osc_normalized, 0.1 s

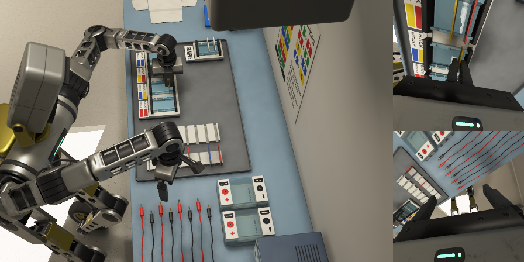R 490 -44 332, 0 0 -100, 0 -100 0, 110. L 292 489 58, 0 0 -100, 92 39 0, 7. Base. Camera 748 -671 1559, -16 54 -83, 96 29 0

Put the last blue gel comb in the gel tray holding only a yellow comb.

[0.000, 0.000, 0.000, 0.000, 0.000, 0.000, -1.00, -0.001, 0.000, 0.029, 0.000, 0.000, 0.000, 0.84, 0.000, 0.000, 0.000]
